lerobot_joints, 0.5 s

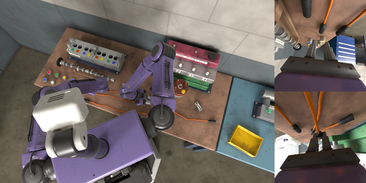R joints 95 32 32 118 56 97 -7, 254 -305 56, -34 -62 -71, 88 -47 0, 17. L joints 94 -14 38 76 53 91 -58, 510 57 71, 42 56 -71, -80 60 0, 29. Torso joints 833. Base. Camera -42 -139 1206, 32 -9 -94, -40 -91 -5
{"right_j1.pos": 95.0, "right_j2.pos": 31.8, "right_j3.pos": 32.5, "right_j4.pos": 118.2, "right_j5.pos": 56.1, "right_j6.pos": 97.3, "right_j7.pos": -6.8, "right_grip.pos": 18, "left_j1.pos": 94.0, "left_j2.pos": -14.2, "left_j3.pos": 38.3, "left_j4.pos": 76.3, "left_j5.pos": 52.6, "left_j6.pos": 91.2, "left_j7.pos": -57.8, "left_grip.pos": 31, "t1.pos": 832.8, "forward.pos": 0.0, "left.pos": 0.0, "turn_left.pos": 0.0}

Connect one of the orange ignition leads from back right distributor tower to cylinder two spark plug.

{"right_j1.pos": 95.0, "right_j2.pos": 31.8, "right_j3.pos": 32.5, "right_j4.pos": 118.1, "right_j5.pos": 56.1, "right_j6.pos": 97.2, "right_j7.pos": -6.8, "right_grip.pos": 0, "left_j1.pos": 86.6, "left_j2.pos": -14.2, "left_j3.pos": 38.3, "left_j4.pos": 71.8, "left_j5.pos": 45.7, "left_j6.pos": 90.4, "left_j7.pos": -58.7, "left_grip.pos": 31, "t1.pos": 833.1, "forward.pos": 0.0, "left.pos": 0.0, "turn_left.pos": 0.0}
